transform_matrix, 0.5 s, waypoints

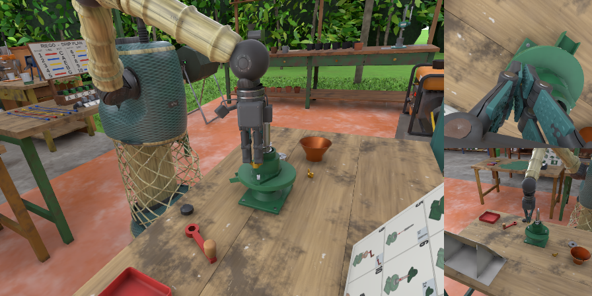R 864 -262 162, 1 0 -100, -50 87 0, 3. Base. Camera 1207 -729 453, -63 66 -41, 74 66 -8
matrix: -0.867 -0.498 0.005 0.864 -0.498 0.867 -0.001 -0.262 -0.004 -0.004 -1.000 0.162; gripper: 0.003
base: 0.000 0.000 0.000

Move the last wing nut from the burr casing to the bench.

matrix: -0.116 -0.993 0.007 0.821 -0.993 0.116 0.003 -0.294 -0.004 -0.006 -1.000 0.142; gripper: 0.000
